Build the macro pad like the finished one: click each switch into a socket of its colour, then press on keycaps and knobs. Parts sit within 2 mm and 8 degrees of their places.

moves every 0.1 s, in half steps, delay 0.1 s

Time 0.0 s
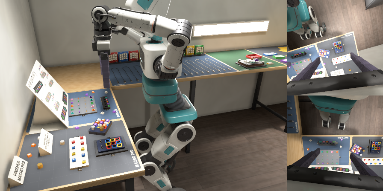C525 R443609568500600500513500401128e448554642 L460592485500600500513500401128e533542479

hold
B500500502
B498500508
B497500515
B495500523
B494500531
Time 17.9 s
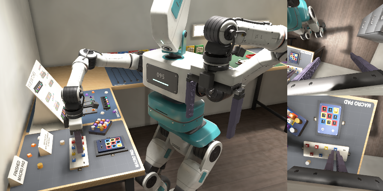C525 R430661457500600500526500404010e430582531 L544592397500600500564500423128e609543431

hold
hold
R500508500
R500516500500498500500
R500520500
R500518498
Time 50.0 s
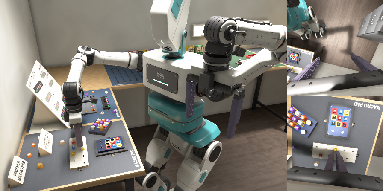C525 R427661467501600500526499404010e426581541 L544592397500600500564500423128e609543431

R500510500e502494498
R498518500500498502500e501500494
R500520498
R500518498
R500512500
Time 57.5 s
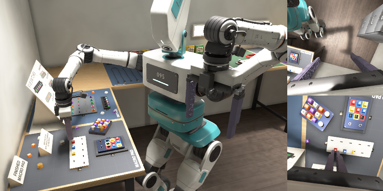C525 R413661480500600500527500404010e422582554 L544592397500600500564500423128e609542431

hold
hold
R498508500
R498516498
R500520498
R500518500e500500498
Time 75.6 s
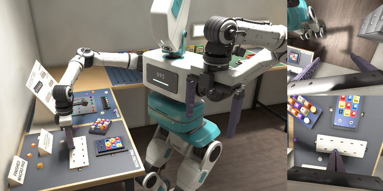C525 R416666470500600500527500404003e425584543 L544592397500600500564500423128e609542431

R504482501
R518462504
R537450510498500498500
R565458520499500496500
R590478528497500493500
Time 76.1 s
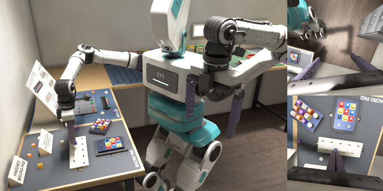C525 R422657471501600499527499404003e425578547 L544592397500600500564500423128e609542431

R604492532497500493500
R607502533498500491500e498488528
R594516528498500491500e498494518
R575530522497500493500e498502508
R546528514e498508502
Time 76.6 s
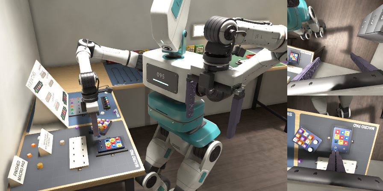C525 R448658480506600496527495404003e424576553 L544592397500600500564500423128e609542431

R521520507
R508514502
R502510500500500498500
R500506500
hold
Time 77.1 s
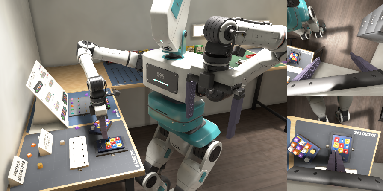C525 R453662481508600496527494404003e424577553 L544592397500600500564500423128e609542431

hold
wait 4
R500504498
R498508498
R500510498
R500508498
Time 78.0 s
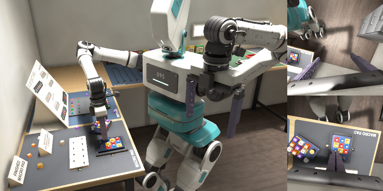C525 R453663481508600496527494404003e424578553 L544592397500600500564500423128e609542431

R496506501
R491504504
R491506504502500502500
R493506503503500507500
R496510501506500511500
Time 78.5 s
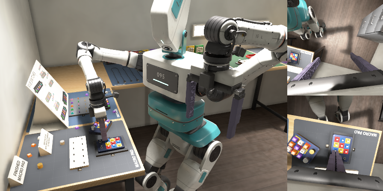C525 R452664481508600496527493404003e423579553 L544592397500600500564500423128e609542431

R498512500507500514500
R500518500506500511500
R500524500
R500526500
R500524500
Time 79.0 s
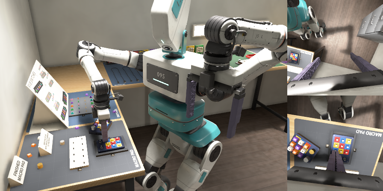C525 R453665481500600500528500404003e425577548 L545592397500600500564500423128e609542431

R500514500
R498502500
R500500500
hold
hold
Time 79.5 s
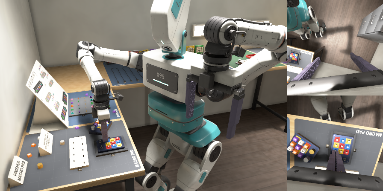C525 R453665481500600500528500404003e425577548 L544592397500600500564500423128e609543431

hold
R500500500500500500510
R500500500500500500507
hold
hold
hold
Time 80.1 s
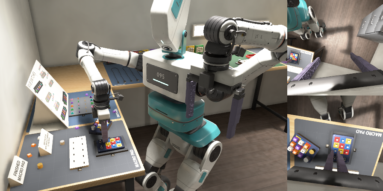C525 R453665481500600500527500404010e425577548 L544592397500600500564500423128e609542431

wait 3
R500492500
R499478504
R497450522500504500500e504470528
R497428544500508498520
R493428578500512498500
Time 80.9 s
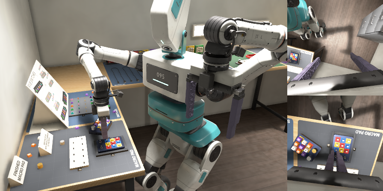C525 R452660483500600500526500404010e425573551 L544592397500600500564500423128e609542431

R489444608502516498500
R488468622503518497500
R484488623501520496500e513518638
R467498614503520497500
R449500604503518497500
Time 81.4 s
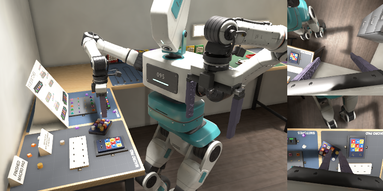C525 R449647511502600499511499401030e426572583 L544592397500600500564500423128e609543431

R438502607503518497500
R438502620502520498500
R444502635502520498500
R456502648502520498500
R475502656502520498500
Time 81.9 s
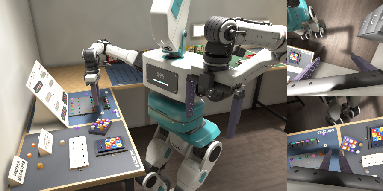C525 R434647542505600498493498400030e439592617 L544592397500600500564500423128e609543431

R495502658503518497500
R514502654503518497500e627556566
R530504646505520497500e638510560
R543504632505520497500e643480549
R546508618504520499500e644464535
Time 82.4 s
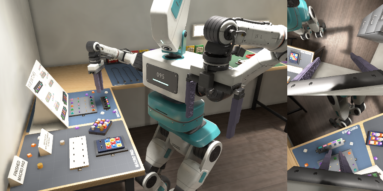C525 R435647587508600496473498404030e481610641 L544592397500600500564500423128e609542431

R524528618502520498500e627442519
R501550621503518497500e598426509
R491562610502516498500e561446501
R489564588502512500500e533482499
R495548552502508500500
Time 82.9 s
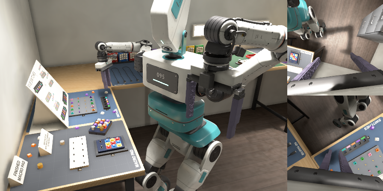C525 R439657615509599495458499409030e503598644 L544592397500600500564500423128e609542431

R497528522
R497510505
hold
hold
hold
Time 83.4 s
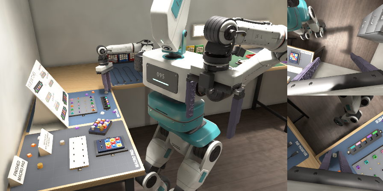C525 R438664622509600496455500411030e505598644 L544592397500600500564500423128e609542431

hold
R498506502
R496510501500498500495
R494514501
R493516503500498500500
R496516501
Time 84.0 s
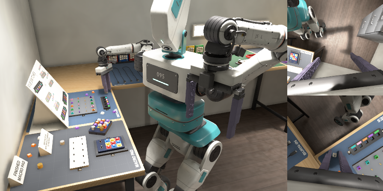C525 R437667623509600496456500410030e504598644 L544592397500600500564500423128e609542431

R498514500
R500510500
R500508500
hold
R500502500
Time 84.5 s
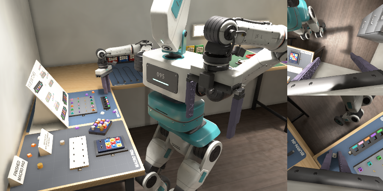C525 R436669623509600496456500410025e503598644 L544592397500600500564500423128e609542431

R500500500500500500475
hold
R500500500
hold
hold
hold
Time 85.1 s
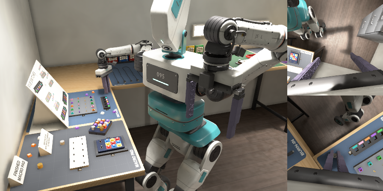C525 R436669623509600496456500410015e503598644 L544592397500600500564500423128e609542431

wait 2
R500490498
R502474492
R507446467500496500500e498496502
R512422435500490500500e487494501 Le500500500
R517416403500486500500e471470500
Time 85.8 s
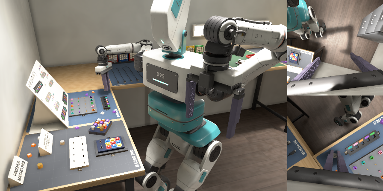C525 R437661618508600496458500409015e503598644 L544592397500600500564500423128e609542431

R519426383498484498500e453458500
R499452379498482498500e421454495
R474478384498482498500e390468489
R464494374497482497500
R466500362496482499500
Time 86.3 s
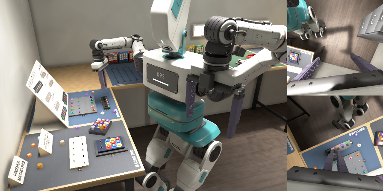C525 R435647583510599498475501403015e477589641 L544592397500600500564500423128e609542431

R481502349498482502500
R499502340498482502500
R521502337498482500500
R541500337498482500500e360548360
R561498347498482500500e387534349
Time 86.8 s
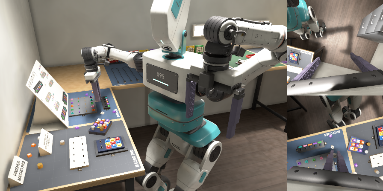C525 R437647545510599500491501400015e442597621 L544592397500600500564500423128e609542431

R574500364498482502500
R582500387498482500500e442508359
R584500402498482498500e463488369
R567500398498482500500e475482370
R544504383498482500500e490484367 Le500506502
